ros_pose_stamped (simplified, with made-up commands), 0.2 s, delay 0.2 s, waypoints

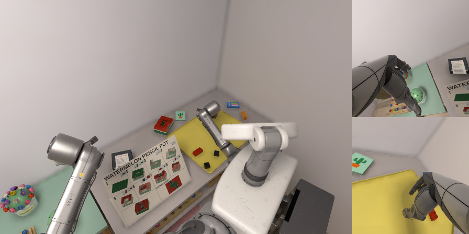R 496 -562 890, 1 1 -100, 33 -94 -1, 28, tips 14 20 134, 16 81 136, 7 47 80, -11 43 71. L 606 296 1238, 0 0 -100, -100 0 0, 104, tips 9 10 133, 25 -112 135, 6 -113 135, -11 -113 131. Base. Camera 17 417 1913, 46 -57 -68, -79 -62 -1
right_pose: {position: {x: 0.4965, y: -0.5616, z: 0.8905}, orientation: {x: -0.986, y: -0.166, z: -0.007, w: 0.004}}
right_gripper: {position: 0.0277}
right_thumb: {thumb_x: 0.0136, thumb_y: 0.0201, thumb_z: 0.1342}
right_index: {index_x: 0.0161, index_y: 0.0814, index_z: 0.1356}
right_middle: {middle_x: 0.0068, middle_y: 0.0465, middle_z: 0.0799}
right_ring: {ring_x: -0.0106, ring_y: 0.0433, ring_z: 0.0712}
left_pose: {position: {x: 0.6064, y: 0.2963, z: 1.2384}, orientation: {x: 0.707, y: -0.707, z: -0.001, w: 0.001}}
left_gripper: {position: 0.1037}
left_thumb: {thumb_x: 0.0088, thumb_y: 0.0100, thumb_z: 0.1331}
left_index: {index_x: 0.0249, index_y: -0.1124, index_z: 0.1349}
left_middle: {middle_x: 0.0065, middle_y: -0.1126, middle_z: 0.1353}
left_ring: {ring_x: -0.0113, ring_y: -0.1132, ring_z: 0.1313}
base: {forward: 0.0000, left: 0.0000, turn_left: 0.000}

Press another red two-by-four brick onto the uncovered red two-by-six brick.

right_pose: {position: {x: 0.4492, y: -0.5986, z: 0.8805}, orientation: {x: -1.000, y: -0.015, z: -0.002, w: 0.001}}
right_thumb: {thumb_x: 0.0137, thumb_y: 0.0200, thumb_z: 0.1342}
right_index: {index_x: 0.0161, index_y: 0.0804, index_z: 0.1354}
right_middle: {middle_x: 0.0067, middle_y: 0.0466, middle_z: 0.0801}
right_ring: {ring_x: -0.0106, ring_y: 0.0433, ring_z: 0.0713}
left_pose: {position: {x: 0.6062, y: 0.2956, z: 1.2391}, orientation: {x: 0.707, y: -0.707, z: 0.000, w: 0.001}}
base: {forward: 0.0000, left: -0.0001, turn_left: 0.000}
